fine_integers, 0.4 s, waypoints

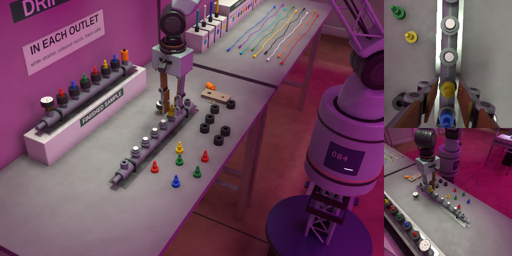R 346 -614 95, 1 0 -100, -10 -99 0, 38. Base. Camera 1437 -3 919, -73 -35 -59, -46 89 4
34621,-61410,9549,31366,-1582,90,3815,0,0,0

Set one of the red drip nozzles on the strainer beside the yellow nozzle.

34641,-61346,11642,31366,-1573,87,3822,10,-3,0
